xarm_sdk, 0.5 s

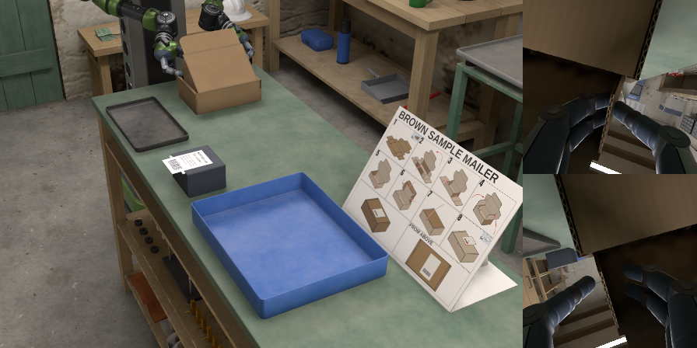R 510 -108 960, 94 20 -27, -15 97 19, 30, tips 0 -25 145, 12 23 146, -12 23 146. L 513 95 961, 93 -23 -27, 18 96 -19, 0, tips 0 10 144, 12 -4 145, -12 -6 146. Base. Camera 2447 -839 1878, -75 39 -54, 46 89 0
right.set_servo_cartesian([509.6, -107.7, 959.8, 145.6, 70.9, 155.8])
right.set_gripper_position(203)
right.move_thumb(0.0, -24.6, 145.1)
right.move_index(11.5, 22.6, 146.3)
right.move_middle(-11.5, 22.6, 146.1)
left.set_servo_cartesian([513.2, 95.1, 961.1, -144.9, 70.6, -157.0])
left.set_gripper_position(0)
left.move_thumb(0.0, 10.0, 144.4)
left.move_index(11.5, -4.0, 144.6)
left.move_middle(-11.5, -6.1, 146.2)
base.move(0.0, 0.0, 0.0)

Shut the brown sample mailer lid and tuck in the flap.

right.set_servo_cartesian([463.3, -144.2, 967.5, 129.1, 58.7, 140.0])
right.set_gripper_position(205)
right.move_thumb(0.0, -24.4, 145.1)
right.move_index(11.5, 22.9, 146.3)
right.move_middle(-11.5, 22.2, 146.1)
left.set_servo_cartesian([513.7, 94.5, 960.1, -145.1, 70.5, -157.3])
left.move_thumb(0.0, -3.6, 138.2)
left.move_index(11.5, 6.3, 139.3)
left.move_middle(-11.5, 5.5, 140.9)
base.move(-0.1, 0.0, 0.0)
